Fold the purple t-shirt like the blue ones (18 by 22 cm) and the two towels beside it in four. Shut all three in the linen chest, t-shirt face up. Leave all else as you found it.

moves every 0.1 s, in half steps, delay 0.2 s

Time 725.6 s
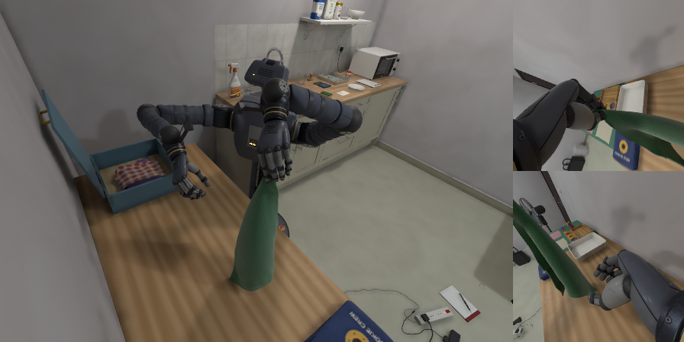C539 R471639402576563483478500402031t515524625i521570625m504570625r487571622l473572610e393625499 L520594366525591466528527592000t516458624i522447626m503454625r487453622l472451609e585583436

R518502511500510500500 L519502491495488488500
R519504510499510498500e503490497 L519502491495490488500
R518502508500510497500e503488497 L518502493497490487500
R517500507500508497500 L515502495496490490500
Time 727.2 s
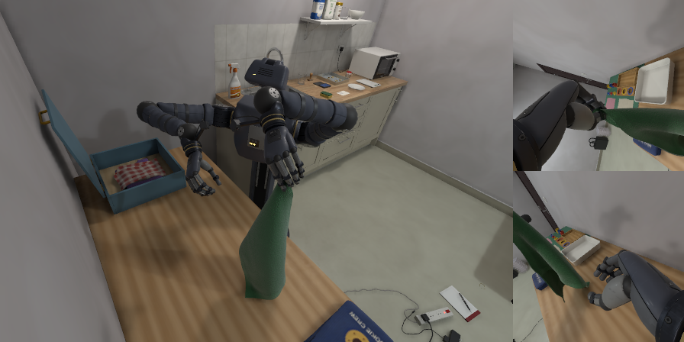C539 R478640405574561471464500407031t515524625i521570625m504570625r487571622l473572610e394622498 L528595362545583467518528594000t516458624i522447626m503455625r487453622l472451609e581582436

hold
hold
hold
hold
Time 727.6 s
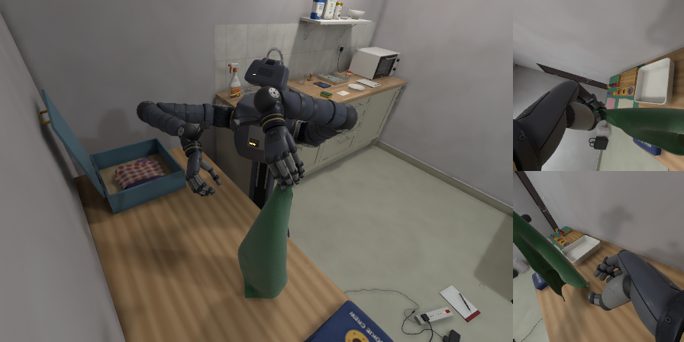C539 R478640405574561471464500407031t515524625i521570625m504570625r487571622l473572610e394622498 L528595362545583467518528594000t516458624i522447626m503455625r487453622l472451609e581582436

hold
hold
hold
hold
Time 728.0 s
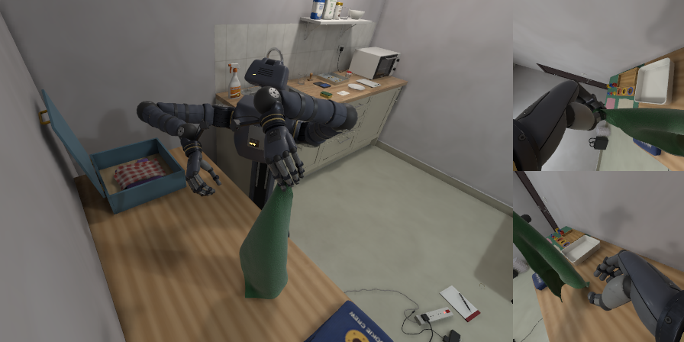C539 R478640405574561471464500407031t515524625i521570625m504570625r487571622l473572610e394622498 L528595362545583467518528594000t516458624i522447626m503455625r487453622l472451609e581582436

hold
hold
hold
hold
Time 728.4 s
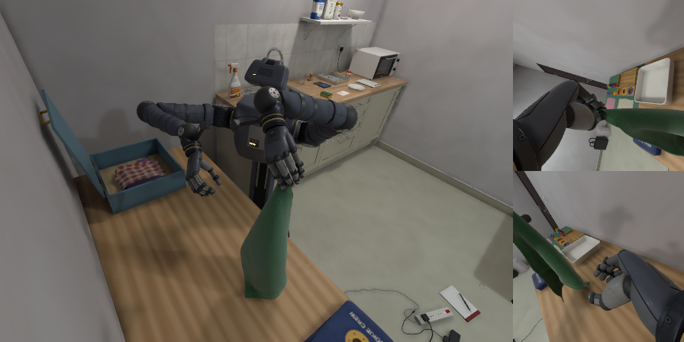C539 R478640405573561471464500407031t515524625i521570625m504570625r487571622l473572610e394622498 L528595362545583467518528594000t516458624i522447626m503455625r487453622l472451609e581582436

hold
hold
hold
hold
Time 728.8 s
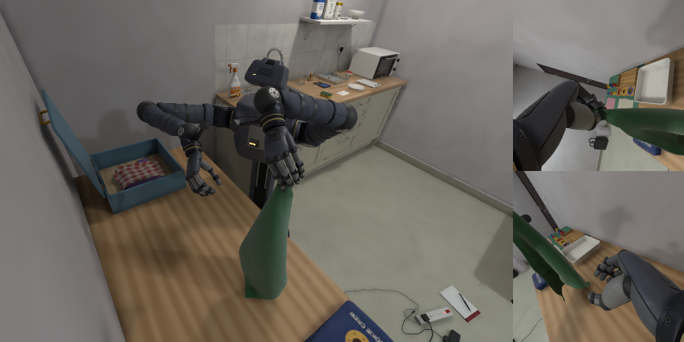C539 R478640405573561471464500407031t515524625i521570625m504570625r487571622l473572610e394622498 L528595362545583467518528594000t516458624i522447626m503455625r487453622l472451609e581582436

hold
hold
hold
R498500501 L501508502501500502500
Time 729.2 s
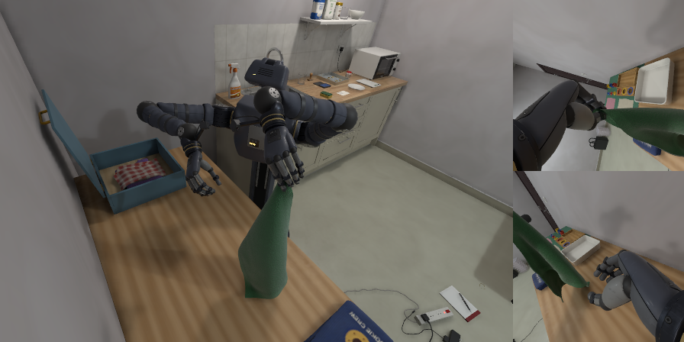C539 R478640405573561471464500407031t515524625i521570625m504570625r487571622l473572610e394622498 L528595362545583467518528594000t516458624i522447626m503455625r487453622l472451609e581582436

R497500503501498502500 L501518502504502505500
R494502502 L504530502508504509500e520508496
R491504502500498503500 L505540503509504511500e527510495
R490504504 L505542503508504512500
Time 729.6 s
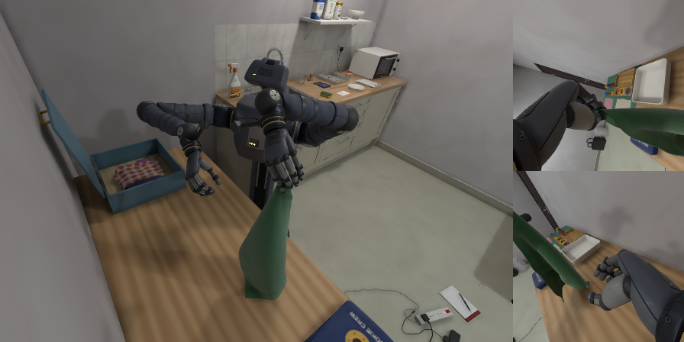C539 R477640406573562472464500407031t515524625i521570625m504570625r487571622l473572610e394622499 L528598363543585468519526595000t516458624i522447626m503455625r487453622l472451609e582583436

R490504504501498502500 L504542505509506513500
R490506504501498502500 L504542505510506512500
R490506504500498503500 L502540506510506512500
R490508504500496503500 L504542507510506512500
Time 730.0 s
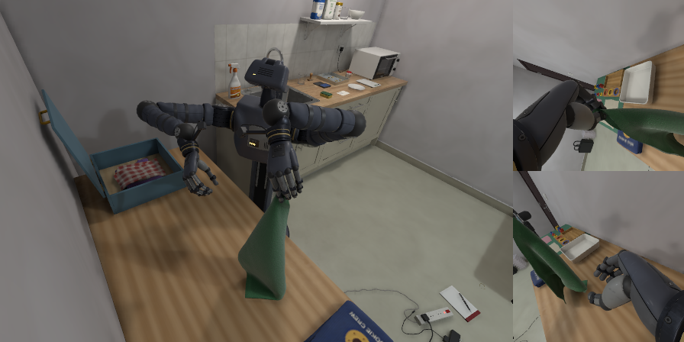C539 R475641406573563473466500406031t515524625i521570625m504570625r487571622l473572610e393622500 L529608364533590473521521595000t516458624i522447626m503455625r487453622l472451609e589586434

R490508504 L504540507509504513500
R490508501501498502500 L502540509509502511500
R490510501501498502500 L500540513511502509500e520514499
R489512502501498502500 L500540516509502508500
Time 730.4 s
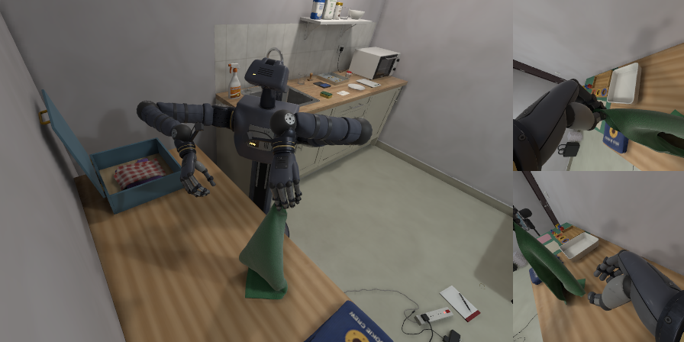C539 R473643407572564475468500405031t515524625i521570625m504570625r487571622l473572610e392624502 L529617365524595478522516596000t516458624i522447626m503455625r487453622l472451609e595592432

R489514502501498502500 L499538517508502509500
R489514502 L499538520508502509500
R490514501498498501500 L497536521508502509500
R490516501500496503500 L494536521509502508500
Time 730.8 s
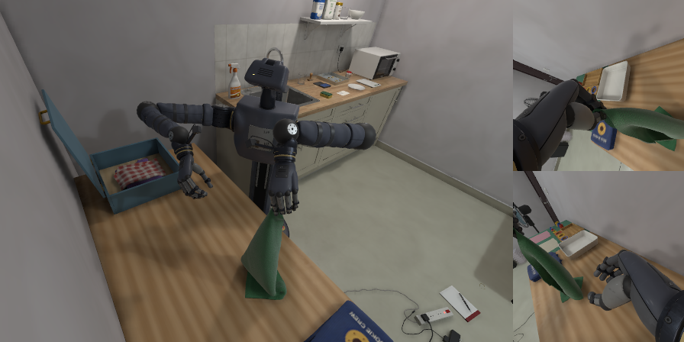C539 R470646407572565477469500405031t515524625i521570625m504570625r487571622l473572610e392625503 L529626369517597484523511597000t516458624i522447626m503455625r487453622l472451609e600595431

R489518502 L493534522509502508500
R486518502 L491532523509500511500
R486520502501498502500 L488532526509502511500
R486520502501496502500 L484530524509502508500e506508498
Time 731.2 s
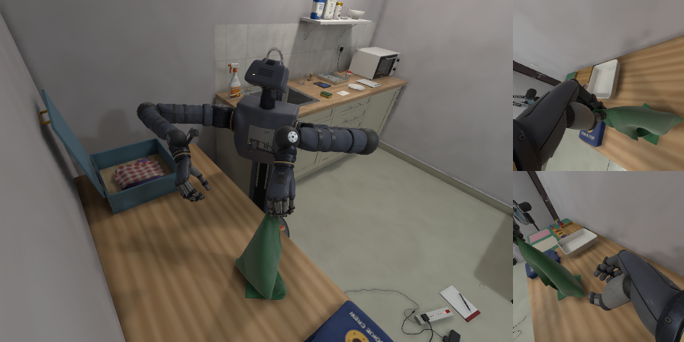C539 R468650408571566478471500404031t515524625i521570625m504570625r487571622l473572610e391627505 L527634374511599491524507597000t516458624i522447626m503455625r487453622l472451609e603599430

R484520500 L481528524509500508500e500504497
R483520502500498503500 L476524524508500509500
R484518503 L473522524508500509500
R486516502501498502500 L470518523507500508500
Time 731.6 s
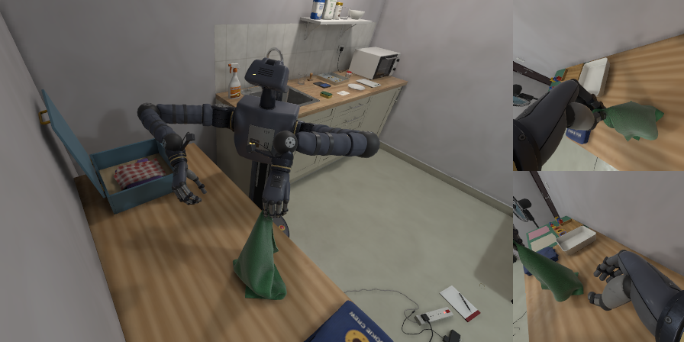C539 R464655408571568480473500404031t515524625i521570625m504570625r487571622l473572610e390629507 L522642381503600498524501597000t516458624i522447626m503455625r487453622l472451609e605602429

R486518502501498502500 L470518523507500508500
R483518502 L469516522507500508500
R483518502500498503500 L467514523507500508500
R484518503 L466510524507500508500
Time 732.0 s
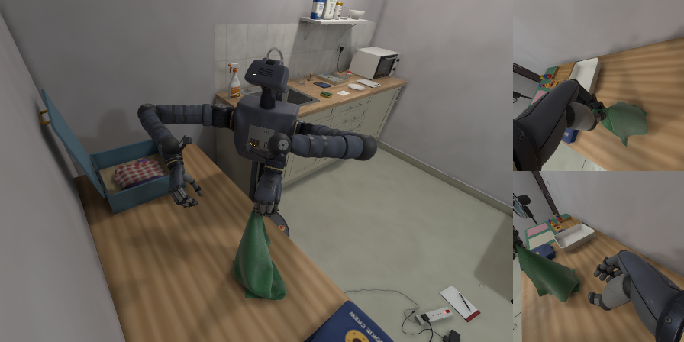C539 R460659408570568481474500403031t515524625i521570625m504570625r487571622l473572610e389631509 L515646386497600503524498597000t516458624i522447626m503455625r487453622l472451609e602604427

R483516504 L466506522507500508500
R483516504501498502500e498498510 L465502520505502509500e479494497
R483516504 L462500520504502507500
R483514504500498500500 L462498520502500506500
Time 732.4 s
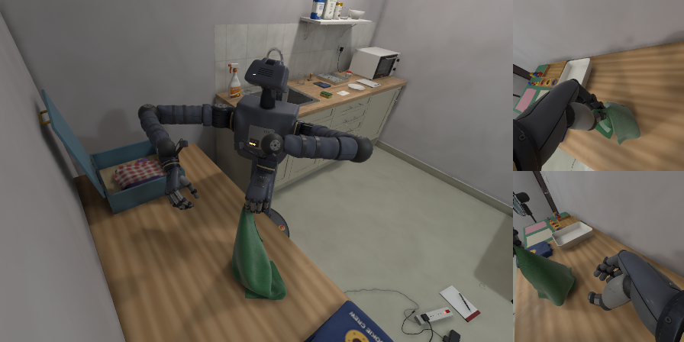C539 R456663409570570483476500403031t515524625i521570625m504570625r487571622l473572610e389631511 L507647391491599508525495597000t516458624i522447626m503455625r487453622l472451609e598604426

R481514506500498500500 L462496517501500504500
R481512506 L461496516501502504500
R484514506500498503500 L459496514502502506500
R484514506 L459494514502502506500
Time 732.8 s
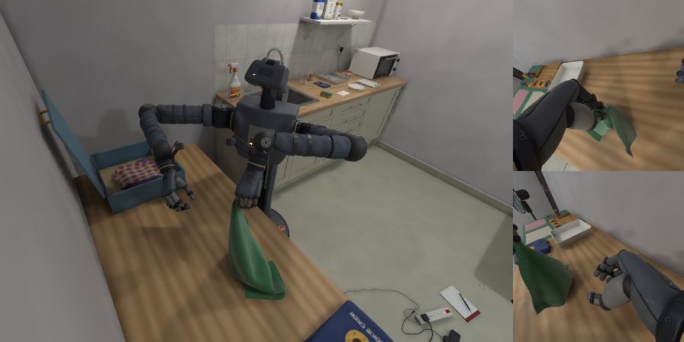C539 R452666410570570483477500403031t515524625i521570625m504570625r487571622l473572610e388633514 L498647395487599509526495596000t516458624i522447626m503455625r487453622l472451609e592603425

R485512505500498500500 L459494511500502506500
R487514503500498500500 L461490510500502506500
R491514502501498502500 L463484509501502507500
R498512501 L470474505500500506500e478484506
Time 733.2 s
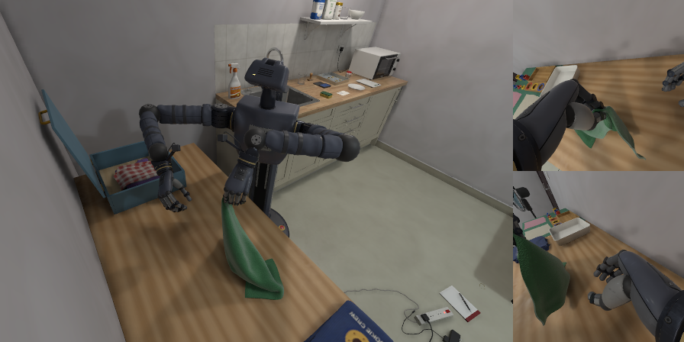C539 R449669411569570484478500402031t515524625i521570625m504570625r487571622l473572610e388634516 L490646397484598510527495596000t516458624i522447626m503455625r487453622l472451609e586603424

R504510499500498500500 L479466503497500503500
R507508499 L485458505494500502500
R507504499500498500500 L489458502
R507504499 L493462501497500500500
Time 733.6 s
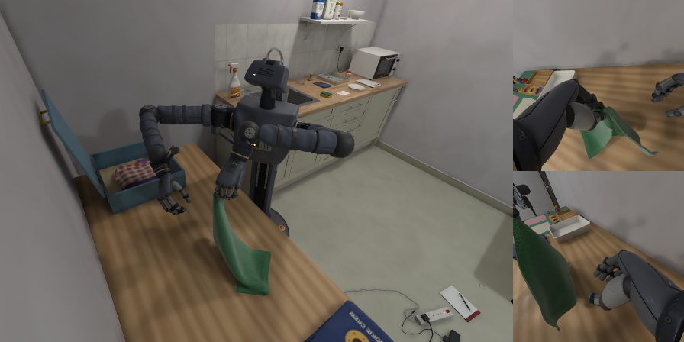C539 R449672411569571486480500402031t515524625i521570625m504570625r487571622l473572610e388635516 L484640398481598509528497596000t516458624i522447626m503455625r487453622l472451609e581601424

R507504496 L494466500497500500500
R506502498 L497474500
R504500499 L500482500498500501500
L500490500
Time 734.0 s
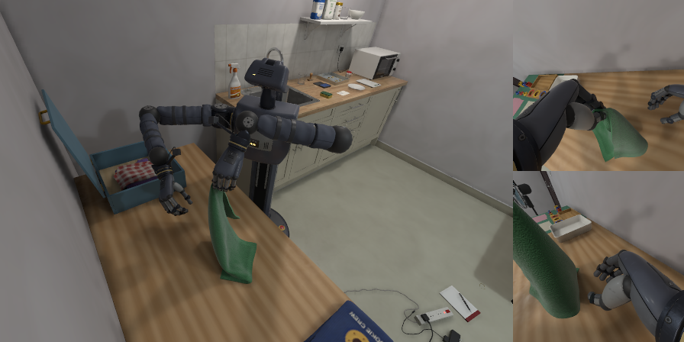C539 R450673411569571486480500402031t515524625i521570625m504570625r487571622l473572610e388635514 L482631398480598506528499596000t516458624i522447626m503455625r487453622l472451609e579597426

hold
hold
hold
hold
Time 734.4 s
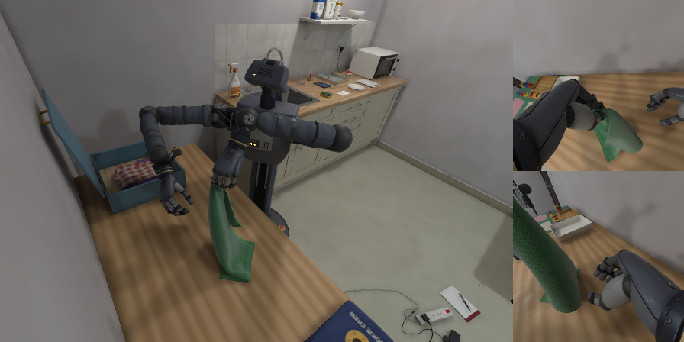C539 R451673411569571486480500402031t515524625i521570625m504570625r487571622l473572610e388635514 L482630398480598506528500596000t516458624i522447626m503455625r487453622l472451609e578597426

hold
hold
hold
hold
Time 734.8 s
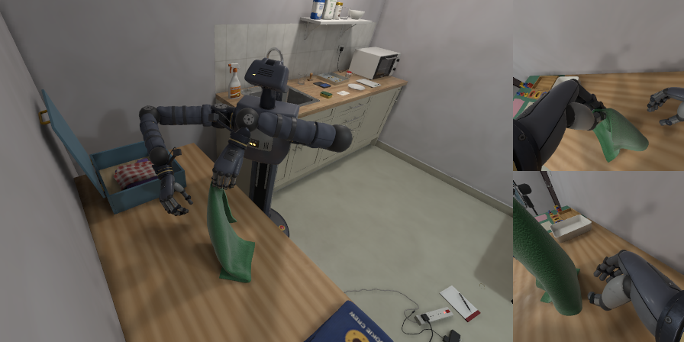C539 R451673411569571486480500402031t515524625i521570625m504570625r487571622l473572610e388635514 L482630398480598506528500596000t516458624i522447626m503455625r487453622l472451609e578597426

hold
hold
hold
hold
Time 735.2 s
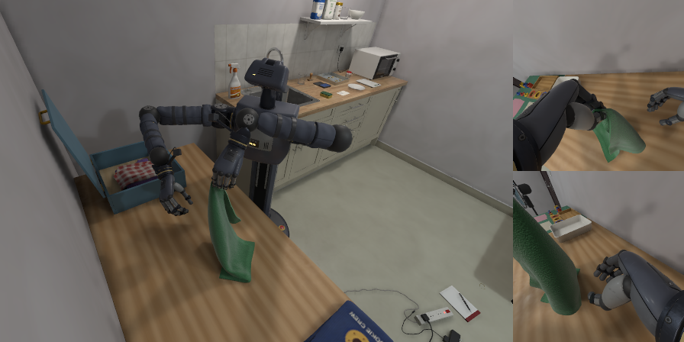C539 R451673411569571486480500402031t515524625i521570625m504570625r487571622l473572610e388635514 L482630398480598506528500596000t516458624i522447626m503455625r487453622l472451609e578597426

hold
hold
hold
hold
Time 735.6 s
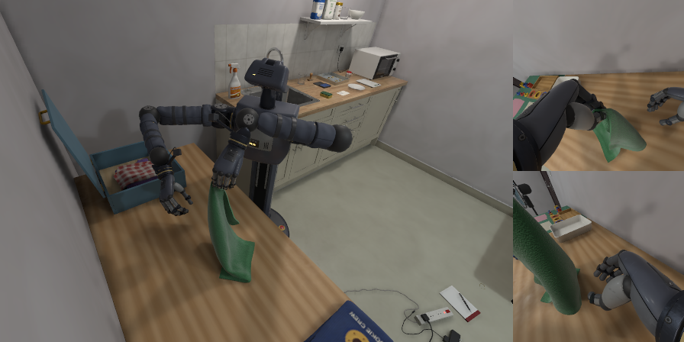C539 R451673411569571486480500402031t515524625i521570625m504570625r487571622l473572610e388635514 L482630398480598506528500596000t516458624i522447626m503455625r487453622l472451609e578597426

hold
hold
hold
hold
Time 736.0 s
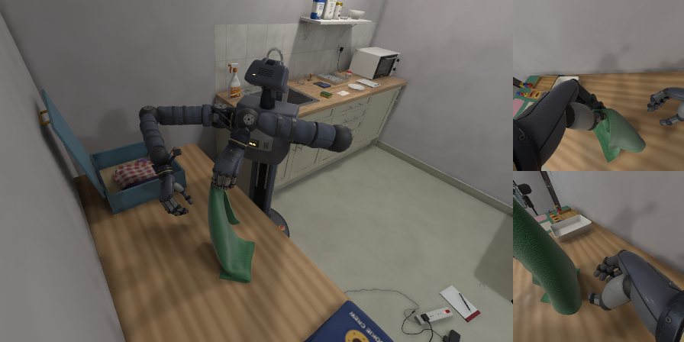C539 R451673411569571486480500402031t515524625i521570625m504570625r487571622l473572610e388635514 L482630398480598506528500596000t516458624i522447626m503455625r487453622l472451609e578597426

R500500500500498500500 L500500500500506500500
R500500497500496500500 L500500500500512500500
R499500493500494500500 L503500500499518498500
R498500491500492500500 L503498500499524498500
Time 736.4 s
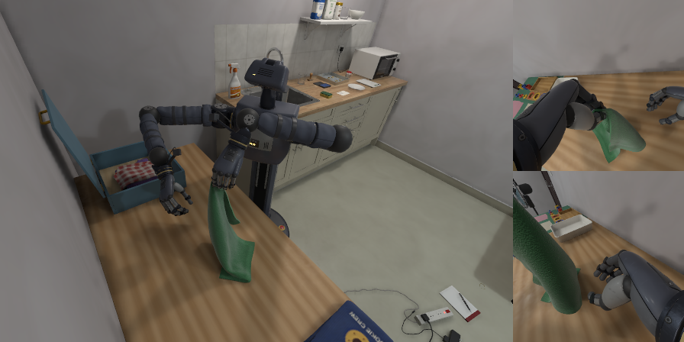C539 R451673411569571487481500402031t515524625i521570625m504570625r487571622l473572610e388635514 L482630398480598506531500595000t516458624i522447626m503455625r487453622l472451609e579597426

R499498490500490500500 L504498502499526498500
R499500490500490500500 L505500503499526498500e515508495
R501500492500492500500 L505500503500526500500
R501498492500492500500 L505500503500526500500
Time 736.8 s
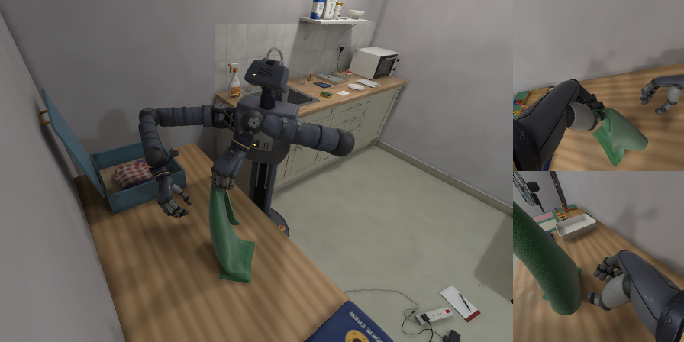C539 R450673408570571492489500401031t515524625i521570625m504570625r487571622l473572610e389636511 L482630398483598509550501587000t516458624i522447626m503455625r487453622l472451609e582600425

R502500490500492500500 L505500503499526498500
R501500489500492500500 L508500503500526497500
R501500489500490500500 L508498503500526500500
R502498490500490500500 L508498503500526500500
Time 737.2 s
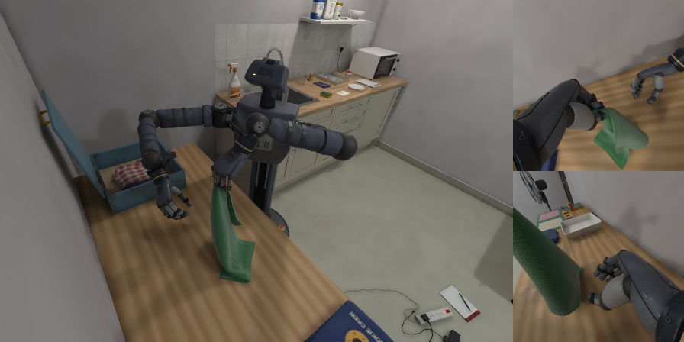C539 R451673406571571497495500400031t515524625i521570625m504570625r487571622l473572610e390638508 L484630399487598512566500575000t516458624i522447626m503455625r487453622l472451609e584603423

R504498489500492500500 L510500505500526500500
R502500487498492501500 L512500505500526500500
R502500487500490500500 L514500507500526500500
R504498486500490500500 L517498507500526500500
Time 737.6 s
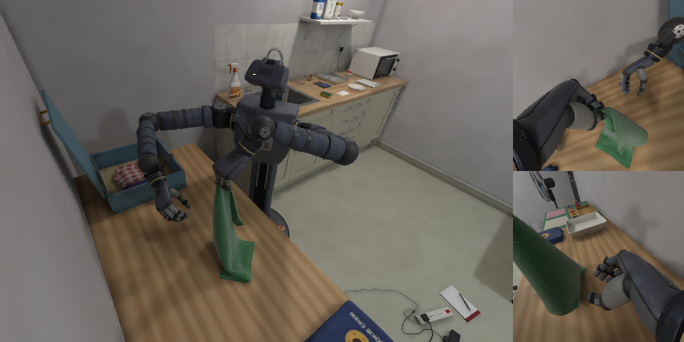C539 R451673404571571501501500400031t515524625i521570625m504570625r487571622l473572610e391639505 L486630400489598513578500562000t516458624i522447626m503455625r487453622l472451609e586606422

R507498486500490500500 L517500507500526500500e509510498
R507496486500490500500 L518500506500526500500
R507496483500490500500 L519498507500526500500
R507498483500492500500 L521500509502526499500
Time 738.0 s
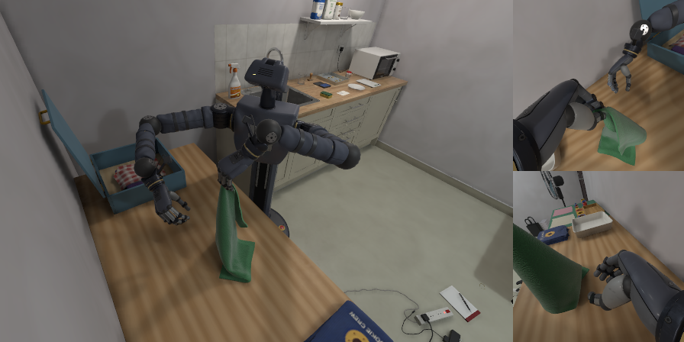C539 R452672401570571507509500400031t515524625i521570625m504570625r487571622l473572610e392640500 L489630402492599515589500545000t516457624i522447626m503455625r487453622l472451609e588610422

R508498485500492500500e510494478 L519500507502526499500
R508496485500490500500e512494477 L519498507500526500500
R508496488500490500500 L519500507500526500500
R511498488500490500500 L518500506500526500500
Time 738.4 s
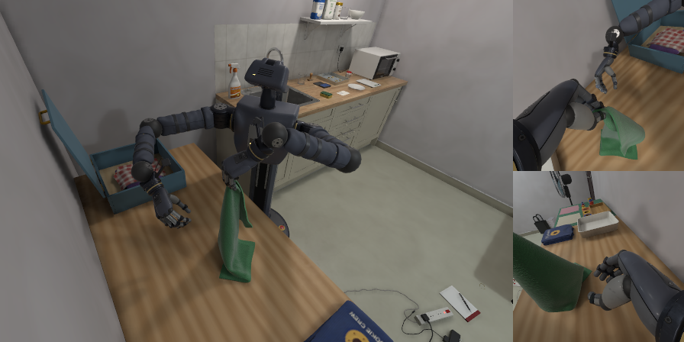C539 R454672398570571512516500401031t515524625i521570625m504570625r487571622l473572610e395640494 L494630403496599517596500527000t516457624i522447626m503455625r487453622l472451609e590613421

R509498487500492500500 L518498506500526500500
R509498487500492500500 L518500506502526499500
R509498487498492501500 L518500503502526499500
R511498488498490501500 L518498503500526500500
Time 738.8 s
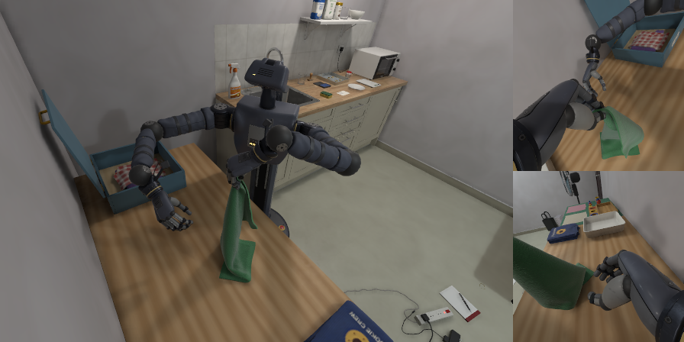C539 R456671395569571517523500403031t515524625i521570625m504570625r487571622l473572610e398641489 L498630405499599517600500507000t516457624i522448626m503455625r487453622l472451609e590616420

R512496487500490500500 L518498503500526500500e497502500
R512496487500492500500 L518498503500526500500e493502498
R512496487500492500500 L520496501500526500500e493502498
R512498487500492500500 L520496501500526500500e494502500
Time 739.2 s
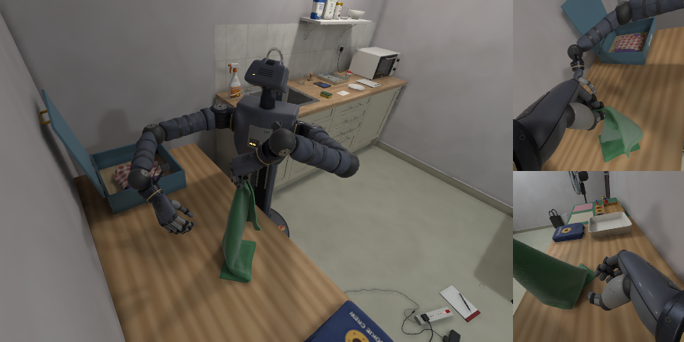C539 R458671392567571522530500405031t515524625i521570625m504570625r487571622l473572610e401641483 L502630405503599517599500487000t516457624i522448626m503455625r487453622l472451609e589617420

R512498487500492500500 L520496501500526500500
R514498485500490500500 L520498501502528499500
R515498484500490500500 L520498501502526499500
R515500484500492500500 L520496501500526500500
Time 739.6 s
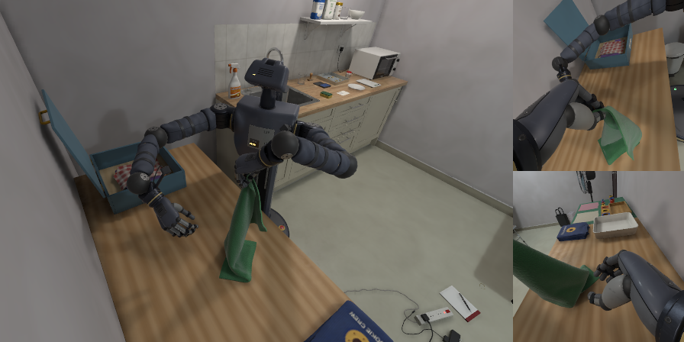C539 R461670390566571526537500407031t515524625i521570625m504570625r487571622l473572610e405642478 L507629405506599516594500467000t516457624i522448626m503455625r487453622l472451609e588618419

R517500486500492500500 L523494502500526500500
R518500487500492500500 L523494502500526500500
R521500487500492500500 L521494500500526500500
R524498488500492500500 L523492499502526499500
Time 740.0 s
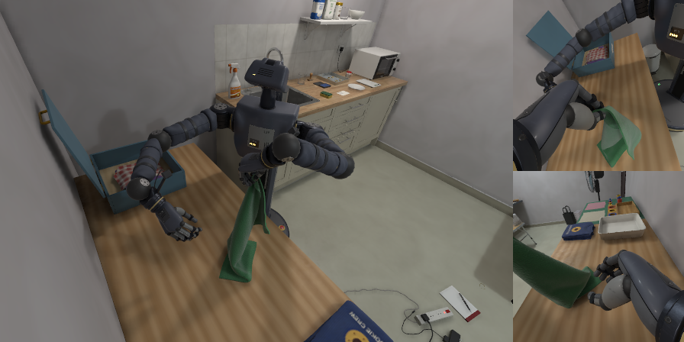C539 R465670386564571531544500410031t515524625i521570625m504570625r487571622l473572610e413642470 L512628405509599515585500447000t516457623i522448626m503455625r487453622l472451609e585619419

R524498488500492500500 L523492499502526499500
R525500489500492500500 L523490499500526500500e491488502
R525500489500494500500 L521490500499524498500e498480507
R522500492500494500500 L518492500499520498500t506461475e497476505
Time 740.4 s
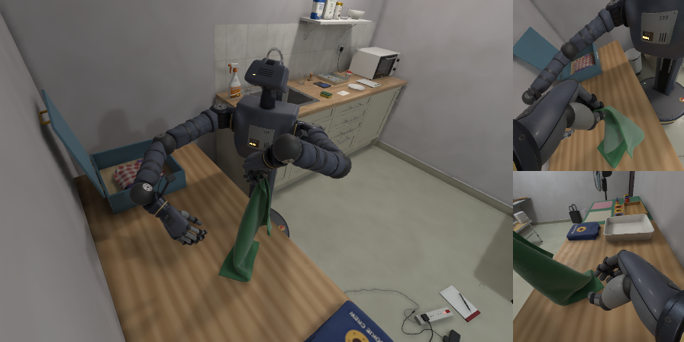C539 R469670384562571535549500413031t515524625i521570625m504570625r487571622l473572610e417642466 L517627405512598513574501433000t515456623i522448626m503455625r487453622l472451609e582618419

R516500494498494501500 L514494501500516500500e504476507
R512500495 L510494499500510500500e502476506
L506498500500504500500e504486505
L501498502500502500500
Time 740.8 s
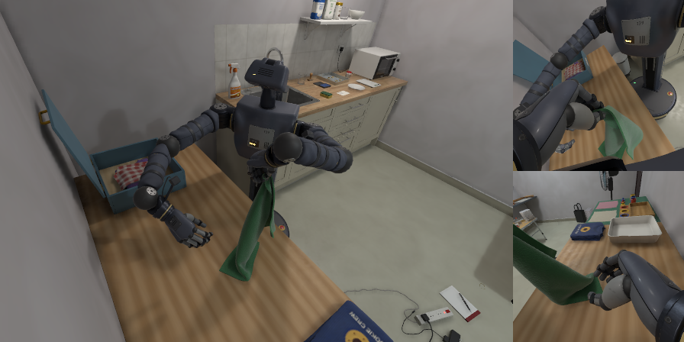C539 R474670382560571537553500415031t515524625i521570625m504570625r487571622l473572610e423641462 L521625405514598511563500423000t515456623i522448626m503455625r487453622l472451609e583612420

L500500500
hold
hold
hold
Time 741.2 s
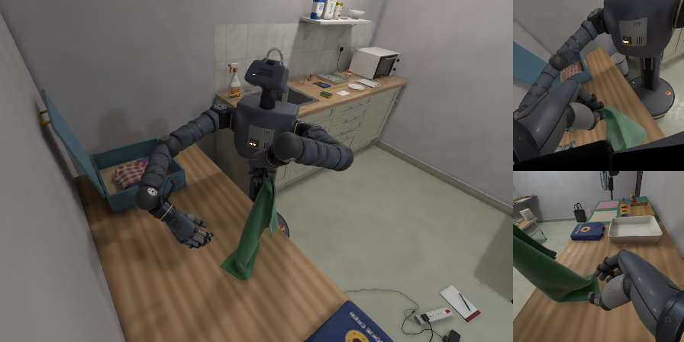C539 R474670382560571537553500415031t515524625i521570625m504570625r487571622l473572610e423641462 L521625405514598511563500422000t515456623i522448626m503455625r487453622l472451609e583611420

hold
hold
hold
hold
